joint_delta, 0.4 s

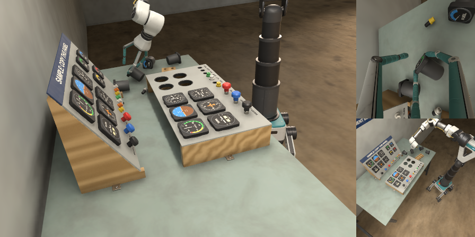R joints 0 93 -36 87 -124 72 123, 249 -768 877, -23 -58 -78, 26 74 -62, 60, tips 0 -31 200, 33 20 201, -34 20 201. Torso joints 459. Base. Camera 1599 -413 1392, -85 -8 -53, -5 100 -8

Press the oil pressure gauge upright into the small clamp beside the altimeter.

R558371535568270753556484t500500500i480494495m520495495 B500500500
